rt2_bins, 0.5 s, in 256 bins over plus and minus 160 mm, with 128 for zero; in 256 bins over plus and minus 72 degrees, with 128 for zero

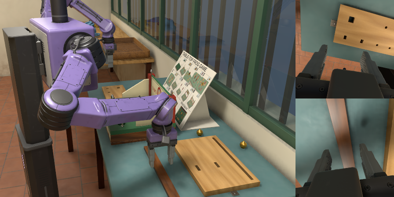R 229 -467 52, 0 0 -100, 97 -25 0, 59. L 401 370 171, 0 0 -100, -20 -98 0, 69. Base. Camera -256 -1202 653, 47 80 -38, 86 -50 0

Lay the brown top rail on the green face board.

0 129 128 105 128 128 128 95 128 128 128 128 128 128 68 128 128 128
